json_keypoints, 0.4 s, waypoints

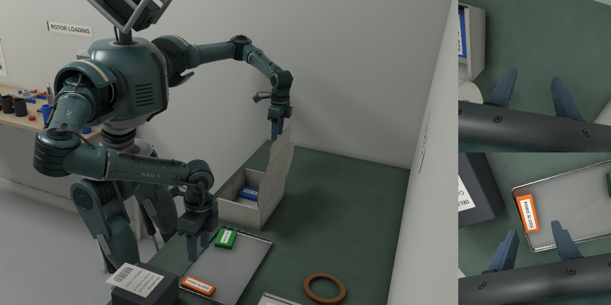R 454 -324 917, -1 1 -100, 4 100 1, 48. L 426 329 971, 0 1 -100, 0 100 1, 50. Base. Camera 858 -1064 1592, -37 82 -44, 91 42 3
{"right": {"points": [454.3, -325.3, 1036.7, 452.3, -358.0, 916.3, 454.8, -289.7, 917.1]}, "left": {"points": [426.8, 327.5, 1090.9, 426.2, 364.1, 971.4, 426.2, 294.3, 970.4]}, "base": [0.0, 0.0, 0.000]}

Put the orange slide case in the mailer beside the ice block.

{"right": {"points": [458.0, -338.2, 989.9, 456.3, -371.3, 869.6, 458.8, -303.1, 870.1]}, "left": {"points": [427.2, 327.2, 1091.1, 426.5, 363.8, 971.7, 426.5, 294.1, 970.7]}, "base": [-0.2, 0.0, 0.000]}
